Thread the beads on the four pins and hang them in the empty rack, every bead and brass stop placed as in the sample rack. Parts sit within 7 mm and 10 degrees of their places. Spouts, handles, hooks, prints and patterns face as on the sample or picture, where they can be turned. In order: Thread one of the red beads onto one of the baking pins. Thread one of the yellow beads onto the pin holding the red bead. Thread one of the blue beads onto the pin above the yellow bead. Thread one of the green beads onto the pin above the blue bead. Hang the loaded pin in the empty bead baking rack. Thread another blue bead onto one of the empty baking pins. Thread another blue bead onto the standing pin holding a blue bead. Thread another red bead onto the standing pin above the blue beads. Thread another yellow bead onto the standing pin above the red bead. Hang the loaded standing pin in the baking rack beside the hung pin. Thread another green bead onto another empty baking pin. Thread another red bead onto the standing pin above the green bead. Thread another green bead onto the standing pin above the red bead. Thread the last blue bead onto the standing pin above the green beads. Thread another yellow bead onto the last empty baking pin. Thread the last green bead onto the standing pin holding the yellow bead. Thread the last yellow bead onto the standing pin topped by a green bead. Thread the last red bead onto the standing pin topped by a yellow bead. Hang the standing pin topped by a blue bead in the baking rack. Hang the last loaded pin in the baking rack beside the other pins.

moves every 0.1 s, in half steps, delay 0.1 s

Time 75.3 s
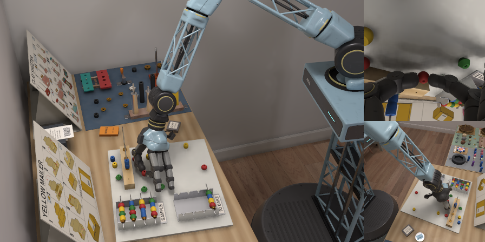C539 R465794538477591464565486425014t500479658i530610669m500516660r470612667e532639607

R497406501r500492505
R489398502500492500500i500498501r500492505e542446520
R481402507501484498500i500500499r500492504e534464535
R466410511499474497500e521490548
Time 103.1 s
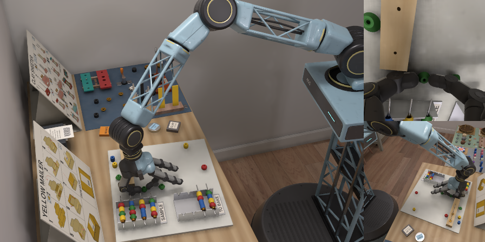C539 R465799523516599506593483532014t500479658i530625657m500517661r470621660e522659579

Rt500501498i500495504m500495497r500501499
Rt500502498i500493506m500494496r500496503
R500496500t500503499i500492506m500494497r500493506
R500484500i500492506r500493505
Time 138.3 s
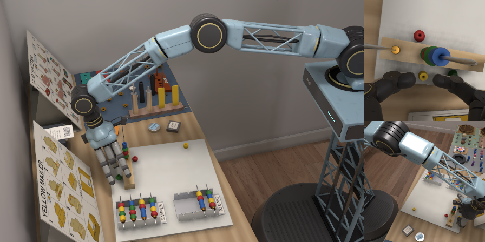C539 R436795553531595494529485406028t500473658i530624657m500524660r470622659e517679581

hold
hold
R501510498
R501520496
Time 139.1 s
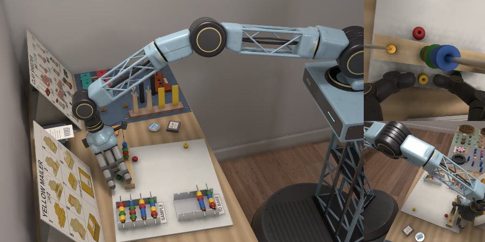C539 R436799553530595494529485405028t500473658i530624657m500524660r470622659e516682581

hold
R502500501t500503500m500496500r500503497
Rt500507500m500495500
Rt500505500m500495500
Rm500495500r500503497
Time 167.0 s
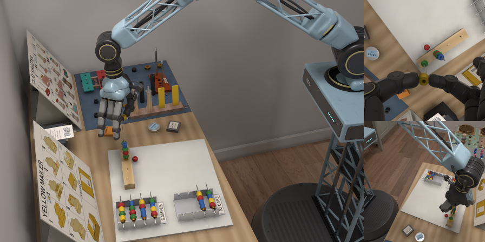C539 R444758568512599490455497411013t500479658i530595676m500516659r470601674e535631588

hold
hold
hold
hold
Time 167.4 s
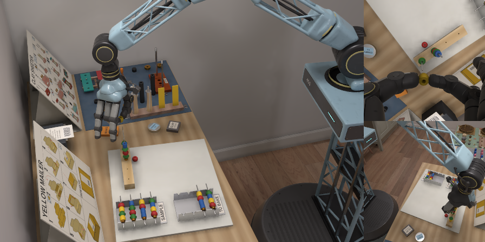C539 R443759568511599490455496411013t500479658i530595676m500516659r470601674e534632587

R503512499
R507522500
R507528500
R504526501
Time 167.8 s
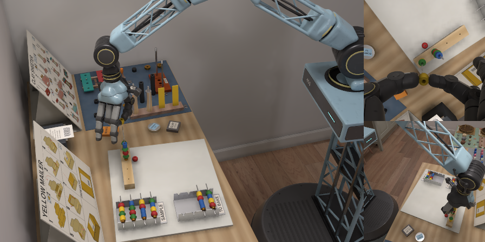C539 R444762568511599490455496411013t500479658i530595676m500516659r470601674e534633588

R503524499
R503524499
R500528500
R500540500
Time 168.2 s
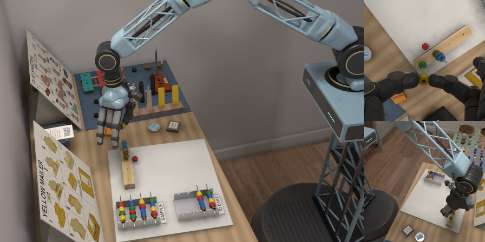C539 R444767568511599490455496411013t500479658i530595676m500516659r470601674e532635588

R500556500
R500566500
R500558500
R500544500t500502499m500496499
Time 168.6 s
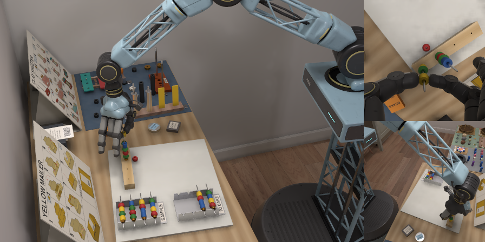C539 R444779568512599490455496411013t500479658i530595676m500516659r470601674e529642588

R500524500t500501500m500499500
Rt500499500m500500499
R500500500m500500499
Rt500499500m500501500
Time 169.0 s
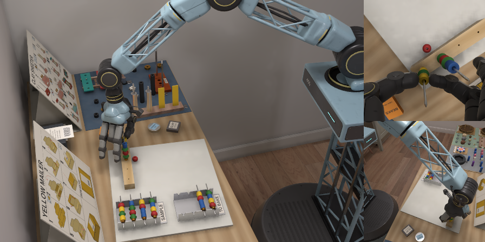C539 R444782568511599490455496411015t500479658i530595676m500517660r470601674e528644588

Rt500499500m500501500
Rt500496500m500503500
Rt500493500i500510495m500508500r500508495
Rt500494500i500517491m500507500r500514491
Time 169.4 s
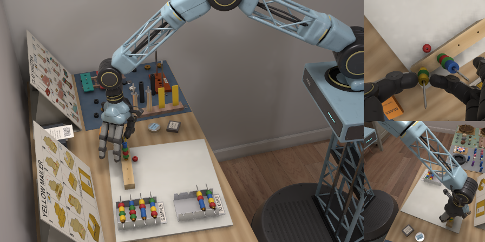C539 R444782568511599490455496411022t500475658i530597675m500521660r470602673e528644588

Rt500497500i500517490r500514490
Ri500516489r500514490
Ri500513490r500511491
Ri500510492r500508493
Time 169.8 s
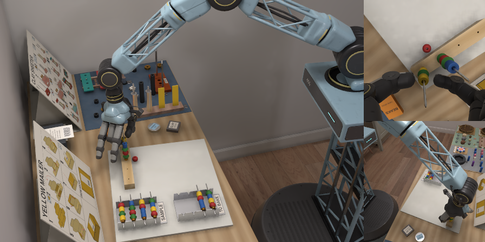C539 R444782568511599490455496411030t500472658i530618662m500525660r470621660e528644588

Ri500506495r500503497
Rr500505496
Ri500502499
hold
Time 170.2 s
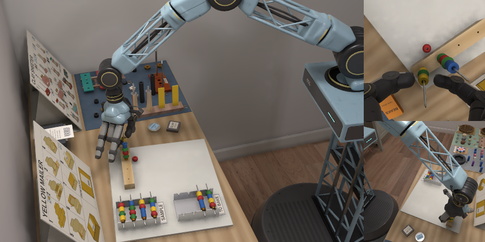C539 R444782568511599490455496411030t500472658i530624657m500526660r470623658e528644588

hold
R500484500
R500468500501498503500
R500446500499492509500
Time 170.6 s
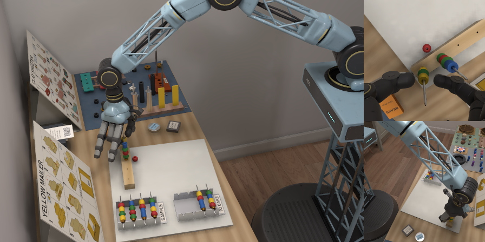C539 R444779568510599490455496411030t500472658i530625657m500526660r470625657e529642588

R503436499496482514500
R502424501495476518500
R504422501495472518500
R517432489495474518500
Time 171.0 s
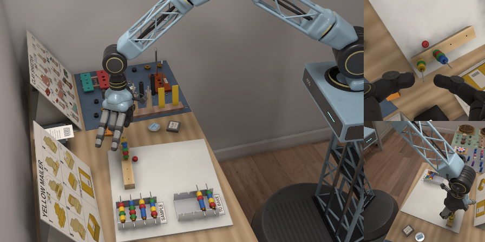C539 R444767568502599489467490406030t500472658i530625657m500526660r470625657e534633590

R527452484496476517500
R536490478499478516500
R533526479499478516500
R529562481499474519500
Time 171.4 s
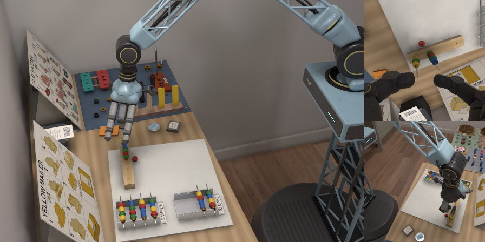C539 R450762564491599486488485402030t500472658i530625657m500526660r470625657e543620594

R519578489499472523500
R516586491501470524500
R511588495502472523500
R507592497501480517500
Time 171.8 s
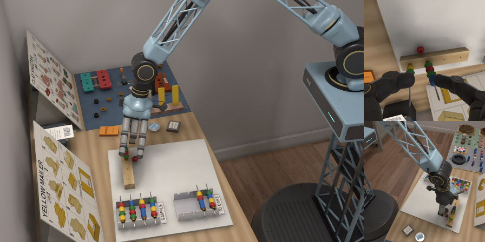C539 R453778562479596484510485402030t500472658i530625657m500526660r470625657e540625597

R506590499501488510500
R503574499
R501552498501498503500
R500526500
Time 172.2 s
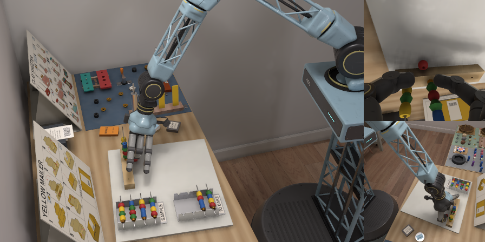C539 R454793561475595482516486402030t500472658i530625657m500526660r470625657e534634598

hold
hold
hold
R502510497
R502520494
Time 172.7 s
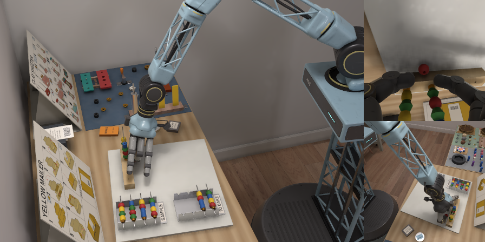C539 R454795561475595482516486402030t500472658i530625657m500526660r470625657e534635597

R502526494
R501522498
R502512501
hold
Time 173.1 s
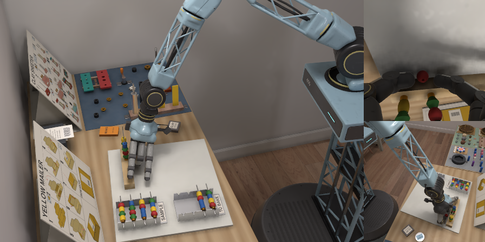C539 R454799561475595482516486402030t500472658i530625657m500526660r470625657e532638596

R500500500
Rt500504500m500497500
Rt500507500m500493500
Rt500510500m500490500
Rt500500499m500499499r500499501
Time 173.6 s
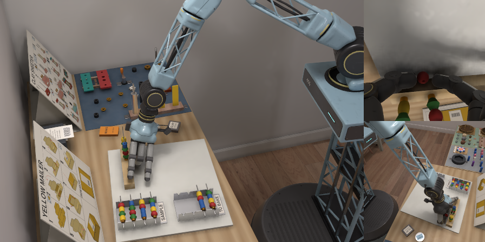C539 R454799561475595482516486402018t500478658i530625657m500520660r470625657e532638596

Rt500502499i500497503m500497498r500496503
Rt500499500i500500499m500498500r500500499
Rt500503500i500501499m500496501r500501499
Rt500504500i500502498m500497501
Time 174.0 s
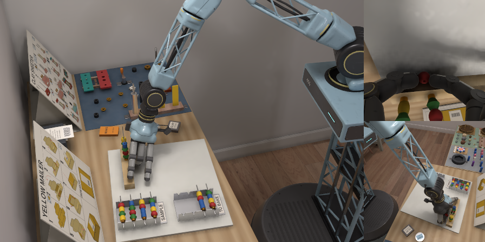C539 R454799561475595482516486402015t500479658i530624658m500517660r470623658e532638596

Rt500501500m500500501
Rt500502499i500497503m500497498r500497503
Rt500503498i500493506m500495497r500493506
Ri500493506r500493506
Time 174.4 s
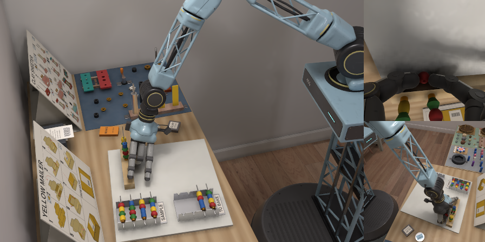C539 R454799561475595482516486402014t500479658i530622659m500517660r470622659e532637596

R500494500t500504498i500492506m500494497r500492506
R500482500i500492506r500492506
R500462500i500492506r500492506
R500440500500498500500i500492505r500492505
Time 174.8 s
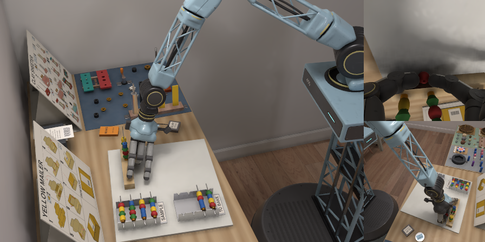C539 R454796561475595482516486402014t500479658i530612667m500517660r470612667e533635597

R500422500501490498500i500492505r500492505
R499408502501476498500i500492505r500493504
R498402503502464497500i500492505r500492504e537460556
R497400505501460498500e537466560
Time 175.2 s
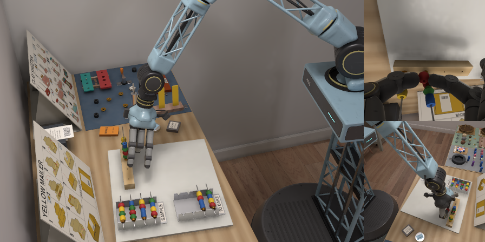C539 R454779561478596480530487405014t500479658i530603673m500517660r470603673e540626604

R495400504499458497500r500494503e534474561
R490402508499458497500r500494503
R483406515498460499500
R475418519498464499500
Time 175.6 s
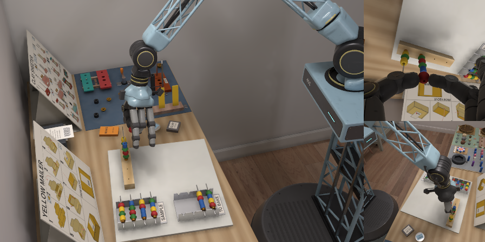C539 R452759562485596475555487418014t500479658i530599675m500517660r470596676e547621614

R470448523498468499500
R463490526497472501500
R467522524497476501500
R476536518497480501500
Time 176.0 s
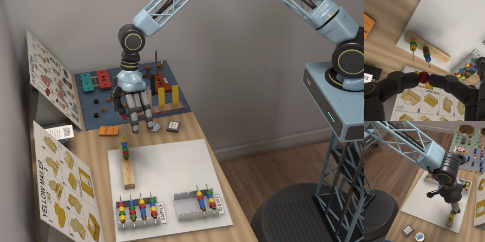C539 R446754567490595472571487431014t500479658i530599675m500517660r470595677e545627622

R488528507498486499500
hold
hold
hold
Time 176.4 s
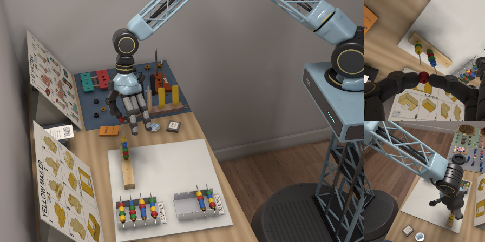C539 R445758568493595470575486435014t500479658i530599675m500517660r470595677e542632624

hold
R499514502
R497526501
R497532501
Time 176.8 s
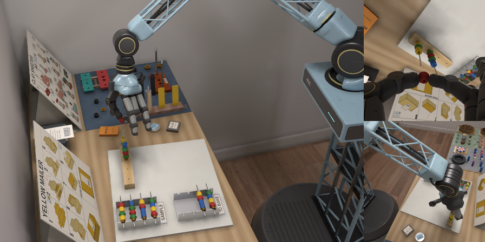C539 R444760568493595470575486435014t500479658i530599675m500517660r470595677e541634624

R497528501
R500524500501500503500
R500526500
R503538499
